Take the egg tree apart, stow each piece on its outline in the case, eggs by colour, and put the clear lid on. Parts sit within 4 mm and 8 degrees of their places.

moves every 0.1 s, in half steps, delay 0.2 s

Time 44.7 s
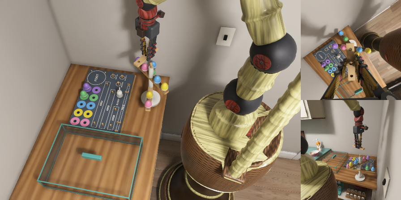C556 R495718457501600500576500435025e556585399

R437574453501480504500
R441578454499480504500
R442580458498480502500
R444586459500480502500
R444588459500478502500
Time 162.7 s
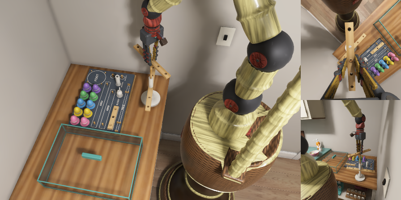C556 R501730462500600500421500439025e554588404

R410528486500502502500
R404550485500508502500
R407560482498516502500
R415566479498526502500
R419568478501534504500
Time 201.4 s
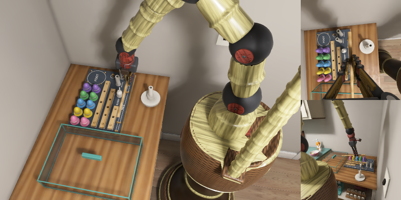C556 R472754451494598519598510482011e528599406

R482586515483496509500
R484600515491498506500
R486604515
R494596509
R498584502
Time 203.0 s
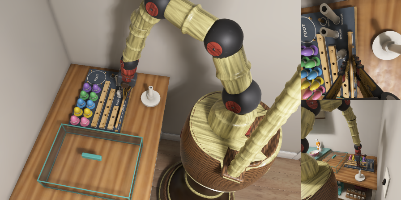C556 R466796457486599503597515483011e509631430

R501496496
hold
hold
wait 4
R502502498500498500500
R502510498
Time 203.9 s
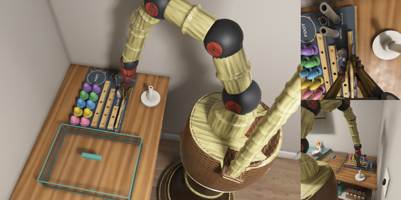C556 R466796456486599503597515483011e509631429

R502518498
R502520498
R504518497
R504514497
R502506498
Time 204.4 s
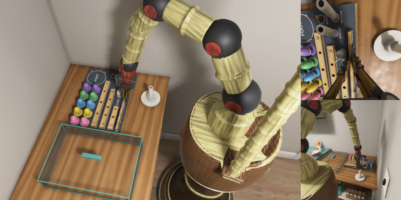C556 R466800456486599502598514484011e508634430

hold
hold
R504500497500500500510
R504500497500500500506
hold
hold
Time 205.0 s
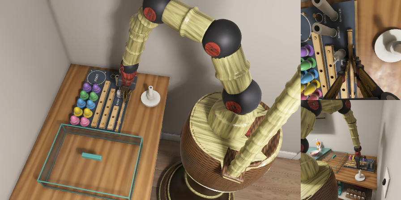C556 R466802456486599503598515484011e508636430

hold
R502498500
hold
hold
R502480500
R504458497500502500523
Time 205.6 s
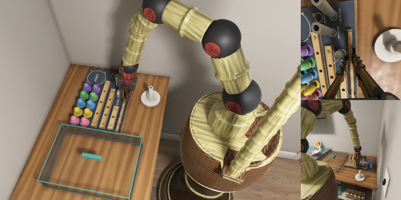C556 R466802456486599502598514484017e508636430

R513430492500506498500
R528414485497514496500
R554416482495522493500
R579426486494530491500
R592440502494532489500
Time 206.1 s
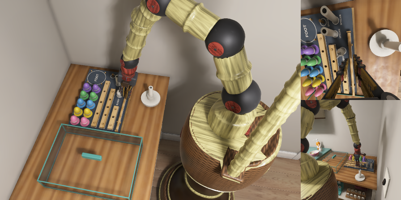C556 R468789455487599503597513479018e512624427

R597448519494534489500
R594454534496532489500
R586460535498530488500
R566480529498522490500
R546502516499514492500
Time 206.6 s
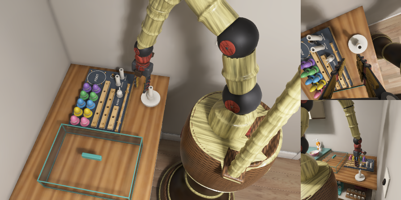C556 R489775456494600501589506454040e526609427

R523520506
R508526501
R504520499
R502510500
R504504497
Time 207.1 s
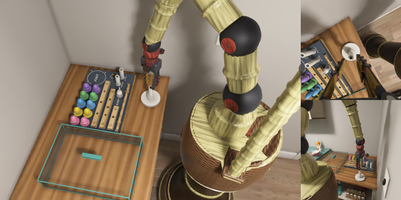C556 R501775461500600500582500442040e529610431

hold
hold
hold
R501508496
R501518494
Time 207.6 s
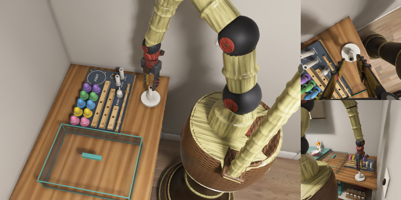C556 R501777461500600500582500442040e528611432

R503528493500502500500
R502530498500502500460
R502528498
R502518498
R502508498
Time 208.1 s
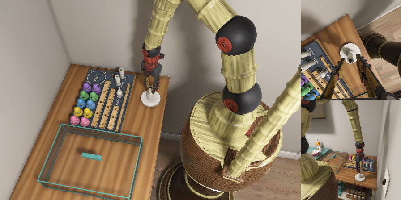C556 R501783461501600500581499442040e526615434

hold
hold
hold
hold
hold
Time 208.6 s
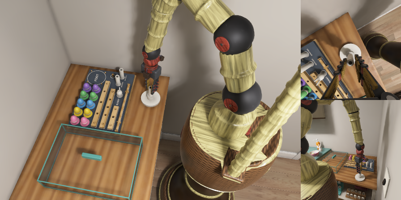C556 R501786461500600500581499442028e524618436

R502484498
R500470498
R491456504
R478450512500504500500
R453452531500512500500
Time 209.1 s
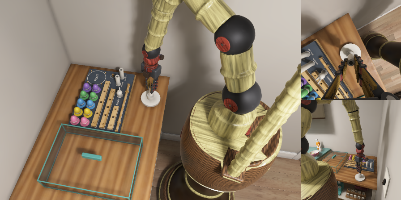C556 R501784461500600500581500442021e526616434

R429462545500518500500
R415468556500524500500
R413472557500526500500
R415470556500526502500
R417468556500526502500
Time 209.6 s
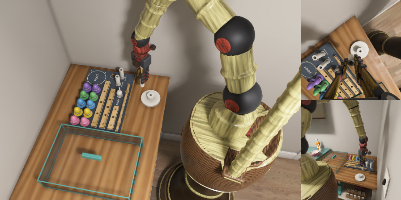C556 R487773470501600500573499432021e524613433

R417466556500526502500
R415468556500526502500
R413478557500526502500
R416492554502526502500
R429518545502524502500
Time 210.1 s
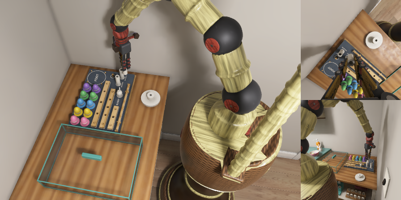C556 R464766486501600499555499416021e516620437

R443540535502520502500
R467558520500516502500
R485560509502510502500
R498550502
R502532498
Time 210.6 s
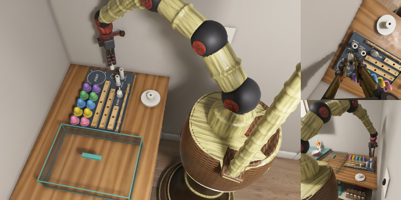C556 R446773498501600499536498407021e506636443

R502518498500500502500
R501510496
R502504498
hold
hold
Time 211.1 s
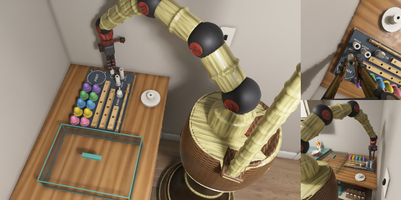C556 R446782498500600499535499406021e504642445

hold
hold
hold
R501496496
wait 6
R502500500
R502506502500500498500
R502514500
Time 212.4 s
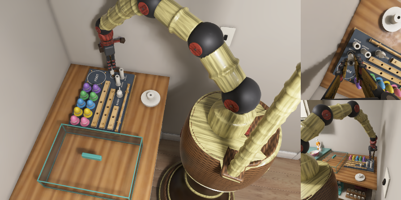C556 R446782498500600499535499406021e504642445

R502518498
R502520498
R502518498
R502516498
R502514498
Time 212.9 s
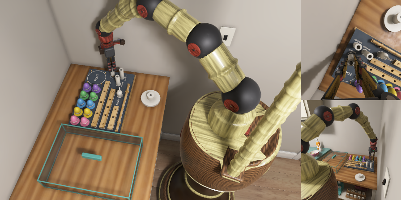C556 R446787499501600499535498406021e503646446

hold
hold
hold
R501496496500500500510
hold
hold
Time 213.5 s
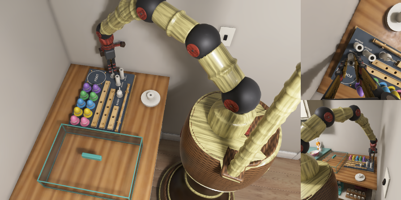C556 R446790499501600499535499406021e502648447

R502496498
hold
hold
hold
hold
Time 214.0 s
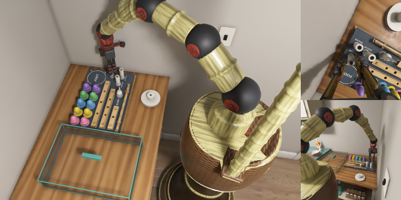C556 R446790499501600499535499406031e502649447

R502476498
R503456495500500500522
R511436492
R525434481500502500500
R548448465500504500500
R572472448500508500500
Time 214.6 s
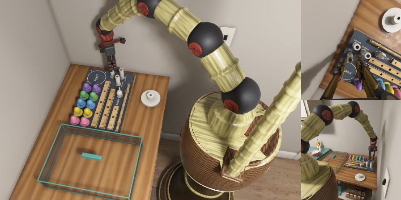C556 R447781498501600499535499406032e504643445

R587496440500508498500
R590508437500510498500
R592518435500510500500
R592520437500510500500
R592522437500510498500
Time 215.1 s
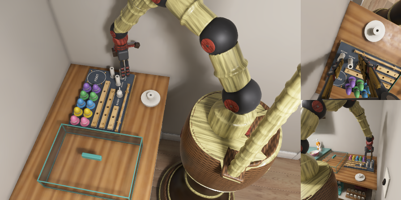C556 R467778484500600500528500404053e513627440

R592520437500508498500
R592520435500508500500
R588520437500510500500
R575528446500508500500
R556536459
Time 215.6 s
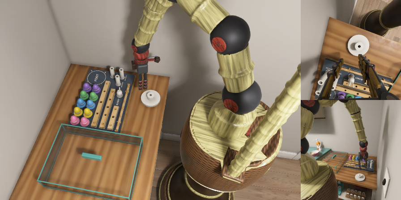C556 R491785468500600500519500402053e521620436

R531536478500502498500
R513532492
R502520498
R503512495
R502502498
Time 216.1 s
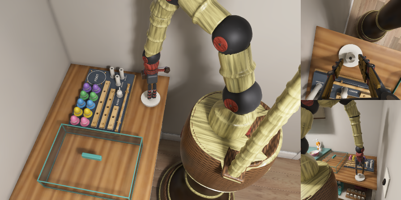C556 R501794461500600500516500401053e522624438

hold
hold
hold
hold
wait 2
R500514500
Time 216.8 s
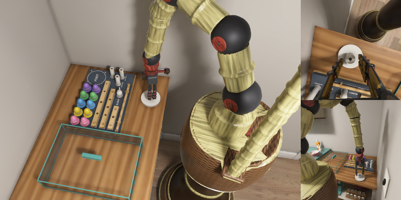C556 R501795461500600500516500401053e521625439

R498532500500500500474
R500538500
R500530500
R502516498
hold
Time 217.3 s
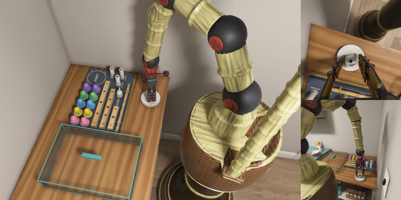C556 R501802461501600500516500401053e519630441

Re488498514
Re488498514
hold
hold
hold
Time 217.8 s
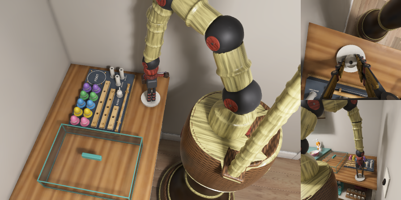C556 R501803461500600500516500401037e518632443

hold
hold
R500498498
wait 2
R500486498
R500470500
R492444503
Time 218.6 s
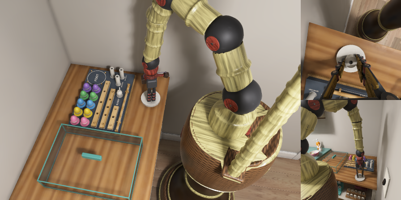C556 R501803461501600500517500401037e517632443

R481422508
R460404515
R437408524500502502500
R417420535
R409436539500502500500
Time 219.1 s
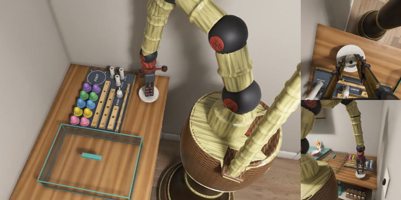C556 R497790463501600500516500401037e521622437

R404444542
R404450542502502502500
R406454540
R406456540500504502500
R404460540
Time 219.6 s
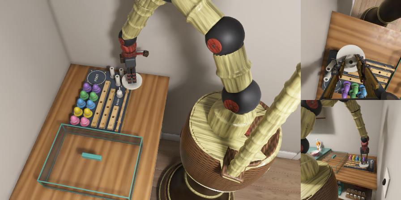C556 R473775473501600499514499401037e516618434

R400466543
R400474543503502504500
R400480543
R402494540502502502500
R406512540502502502500
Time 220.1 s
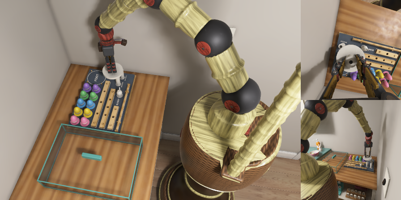C556 R447768485501600499512499401037e506627436

R423542532
R441564523503502504500
R468572512
R485564505
R498546500500502502500
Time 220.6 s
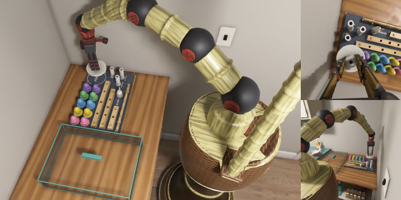C556 R425775494502600499510499401037e494650441

R504528497
R504510497
R503504495
hold
R502492498
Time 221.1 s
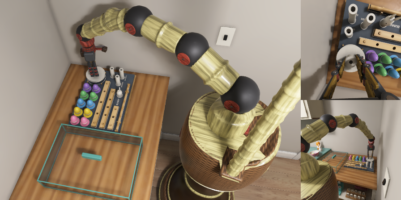C556 R422791496500600500509500400036e492661443

hold
hold
hold
hold
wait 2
R504486497
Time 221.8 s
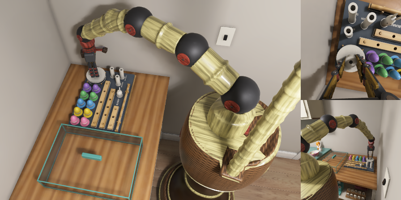C556 R422792496500600500509500400036e491662443

hold
hold
R501490496
hold
hold
hold
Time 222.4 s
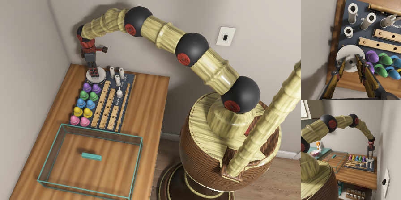C556 R422792496500600500509500400036e492662443

hold
R502492498500500498500
R500496498499500496500
R499504496
R499510496
R502512498500500500500
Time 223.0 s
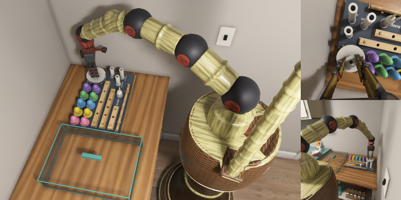C556 R421793496502600499509499400036e491664443

R502506498
R502498498
hold
hold
R504500497500500500510
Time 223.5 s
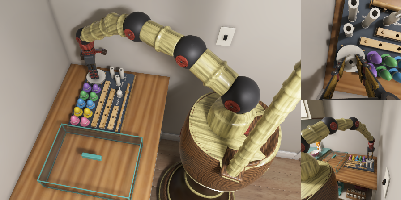C556 R421797496503600499509499400037e490668443

hold
hold
hold
hold
R501498496
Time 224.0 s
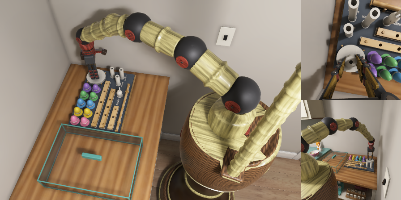C556 R421797496503600499509499400040e490669443

hold
hold
hold
R504476497
R503454495500500500491
R503434483
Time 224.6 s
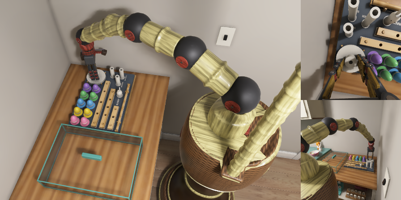C556 R421798496503600499509499400047e490669443

R507432462
R508436431500502500500
R509448405500504498500
R510460388500506498500
R512470386500508500500
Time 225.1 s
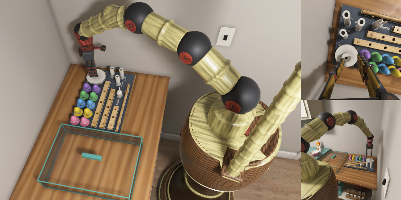C556 R422784489502600499508499400045e492653439

R514476386500508500500
R514480386500508498500
R512482386498508498500
R512484386498506500500
R514484388498506500500
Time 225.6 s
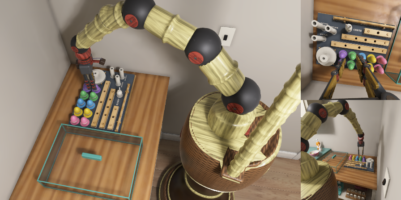C556 R425777462502600500502500400038e493635422

R514486386498508500500
R514486386498508500500
R514486388500508500500
R512486388500506500500
R512486388498506500500
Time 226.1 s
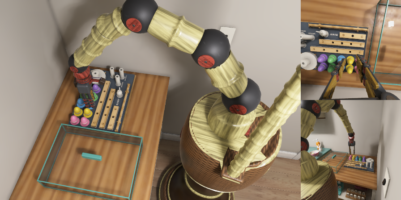C556 R428773429501600500495500400038e494625406

R515484390498508500500
R515484390498508500500
R514484388498508500500
R514484388498506500500
R515484390498506500500
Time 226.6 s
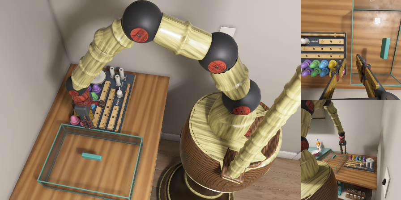C556 R431770399500600501488501401038e496618389

R513488392498506500500
R511500403
R510512421498502500500
R508522454
R505526483
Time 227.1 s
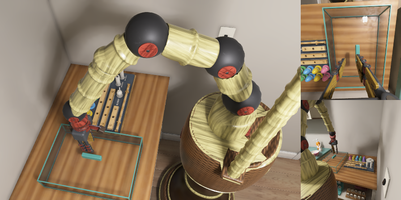C556 R434768372500600501483501402038e498615373

R504522497
R502512502
hold
hold
Re482504501
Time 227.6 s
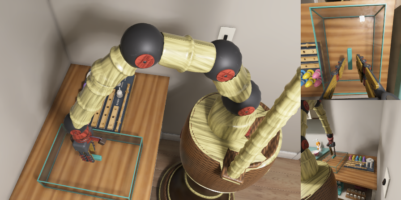C556 R435774363500600501482501402038e496619369

hold
hold
R502498502
hold
hold
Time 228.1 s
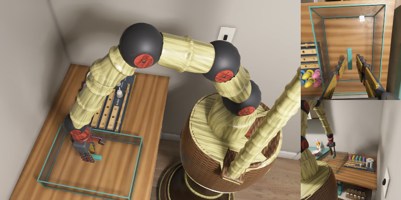C556 R435774363500600500482500402038e495618369

hold
hold
R503496504
R503498506
hold
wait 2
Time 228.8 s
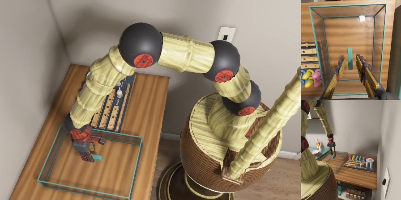C556 R435774364500600500482500402038e495618369

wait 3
R501506504
R497516509
R497528507
R499530504500502500462
R502528502
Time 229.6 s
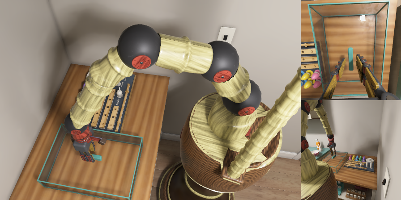C556 R434776364500600500482500402038e494620370

R502518502
R504508501
hold
R504496501
hold
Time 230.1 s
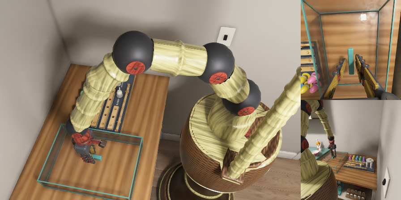C556 R434783365500600500481500402029e491625369

hold
hold
R502484502
R502468502
R500442502500502500500
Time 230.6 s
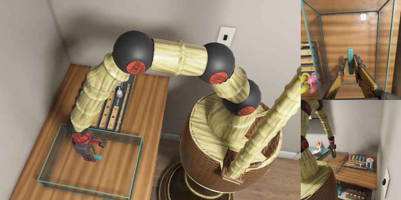C556 R434783365500600500482500402018e491625369

R503422504500506500500
R502400512498516502500
R502392522498526500500
R502398534500532500500
R502414544500536500500
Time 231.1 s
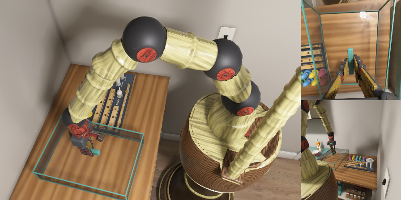C556 R434769366500600500476500403018e498615371

R502426557500536500500
R502436567500536500500
R501448575502536500500
R502456581502536500500
R503466585500536500500
